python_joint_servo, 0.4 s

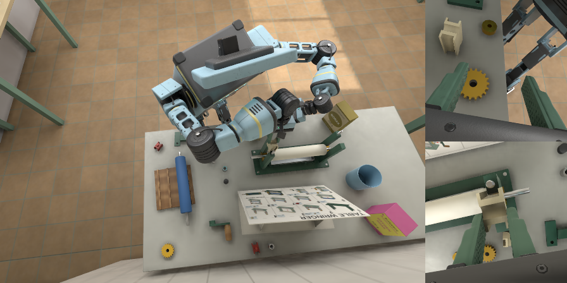R joints 143 11 -88 94 -76 102 -66, 449 -11 1154, 23 -14 -96, -51 -86 0, 26. L joints 104 62 -82 116 -46 82 -81, 342 187 992, -51 -58 -64, -76 65 1, 64. Torso joints 421. Base. Camera 578 -398 1962, -31 21 -93, 59 81 -2
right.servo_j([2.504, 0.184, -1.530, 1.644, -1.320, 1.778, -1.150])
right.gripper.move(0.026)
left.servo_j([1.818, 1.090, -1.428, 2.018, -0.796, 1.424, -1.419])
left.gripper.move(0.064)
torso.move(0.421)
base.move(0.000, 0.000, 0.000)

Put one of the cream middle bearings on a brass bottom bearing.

right.servo_j([2.468, 0.191, -1.552, 1.687, -1.352, 1.746, -1.121])
right.gripper.move(0.000)
